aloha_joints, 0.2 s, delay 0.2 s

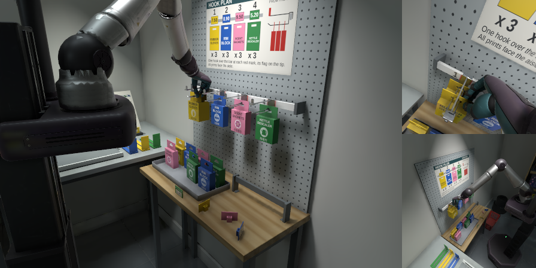R joints -37 51 19 81 94 -22 -73, 521 509 393, 3 27 -96, 95 28 11, 1, tips 15 38 124, 23 54 125, 7 54 125, -10 43 56, -22 42 51. Torso joints 914. Base. Camera 84 -668 606, 34 89 -31, 93 -35 0
[-0.650, 0.898, 0.325, 1.407, 1.649, -0.379, -1.282, 0.01, 0.015, 0.038, 0.124, 0.023, 0.054, 0.125, 0.007, 0.054, 0.125, -0.010, 0.043, 0.056, -0.022, 0.042, 0.051, 0.914, 0.000, 0.000, 0.000]

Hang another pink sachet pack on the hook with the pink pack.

[-0.650, 0.898, 0.325, 1.407, 1.649, -0.379, -1.282, 0.06, 0.015, 0.036, 0.124, 0.023, 0.057, 0.125, 0.007, 0.058, 0.125, -0.010, 0.042, 0.058, -0.022, 0.041, 0.052, 0.914, 0.000, 0.000, 0.000]
